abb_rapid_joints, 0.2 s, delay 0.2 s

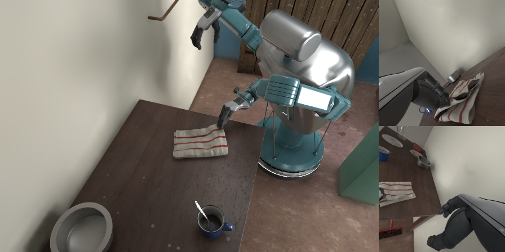R joints 161 41 -73 104 -79 109 -114, 500 -172 296, 0 0 -100, 100 0 0, 60, tips 15 9 124, 21 84 126, 4 84 125. L joints 152 -2 -119 132 54 -115 147, 561 61 64, 67 21 -71, -68 -21 -70, 0, tips 14 -36 126, 20 -49 125, 4 -47 126. Torso joints 24. Camera 925 627 903, -23 -58 -78, -90 43 -5
T_ROB_R: MoveAbsJ [161.1,40.5,-73.5,104.0,-78.6,109.1,-113.6], vmax, fine, tool0;
T_ROB_R: g_MoveTo 59.9;
T_ROB_R: Set_thumb [15.0,9.2,124.2];
T_ROB_R: Set_index [21.1,83.8,125.7];
T_ROB_R: Set_middle [4.0,84.4,125.5];
T_ROB_L: MoveAbsJ [151.8,-2.3,-119.0,131.9,54.3,-115.1,147.2], vmax, fine, tool0;
T_ROB_L: g_MoveTo 0.0;
T_ROB_L: Set_thumb [14.3,-36.2,125.6];
T_ROB_L: Set_index [20.2,-49.2,125.1];
T_ROB_L: Set_middle [4.2,-47.4,126.1];
Set_torso [23.6];

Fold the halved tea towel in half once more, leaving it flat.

T_ROB_R: Set_thumb [15.1,9.3,124.2];
T_ROB_R: Set_index [21.0,83.6,125.6];
T_ROB_R: Set_middle [4.1,83.8,125.5];
T_ROB_L: MoveAbsJ [150.4,-4.7,-121.1,131.3,54.2,-115.3,150.1], vmax, fine, tool0;
T_ROB_L: Set_thumb [16.8,-55.0,118.8];
T_ROB_L: Set_index [19.6,-39.5,121.4];
T_ROB_L: Set_middle [4.7,-41.5,123.0];
